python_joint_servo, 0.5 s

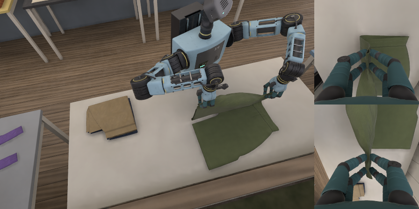R joints 132 63 -101 124 123 -102 81, 340 -217 252, -4 1 -100, 95 -32 -4, 2, tips 18 -5 131, 19 13 131, -19 12 131, -19 -5 131. L joints 118 42 -112 101 -68 87 35, 458 175 156, -7 2 -100, 94 -33 -7, 1, tips 19 12 130, 19 -5 132, -19 -6 132, -19 11 131. Torso joints 615. Base. Camera 658 -642 1041, -47 24 -85, 53 85 -6
right.servo_j([2.304, 1.102, -1.767, 2.161, 2.138, -1.777, 1.417])
right.gripper.move(0.002)
right.move_thumb(0.018, -0.005, 0.131)
right.move_index(0.019, 0.013, 0.131)
right.move_middle(-0.019, 0.012, 0.131)
right.move_ring(-0.019, -0.005, 0.131)
left.servo_j([2.060, 0.732, -1.953, 1.759, -1.184, 1.526, 0.604])
left.gripper.move(0.001)
left.move_thumb(0.019, 0.012, 0.130)
left.move_index(0.019, -0.005, 0.132)
left.move_middle(-0.019, -0.006, 0.132)
left.move_ring(-0.019, 0.011, 0.131)
torso.move(0.615)
base.move(0.000, 0.000, 0.000)

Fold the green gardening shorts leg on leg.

right.servo_j([2.209, 1.034, -1.860, 1.934, 2.026, -1.734, 1.218])
right.gripper.move(0.000)
right.move_thumb(0.018, 0.023, 0.112)
right.move_index(0.019, -0.028, 0.101)
right.move_middle(-0.019, -0.030, 0.100)
right.move_ring(-0.019, 0.034, 0.099)
left.servo_j([1.966, 0.565, -1.951, 1.490, -1.160, 1.560, 0.503])
left.gripper.move(0.000)
left.move_thumb(0.019, -0.015, 0.114)
left.move_index(0.019, 0.034, 0.098)
left.move_middle(-0.019, 0.033, 0.099)
left.move_ring(-0.019, -0.030, 0.100)
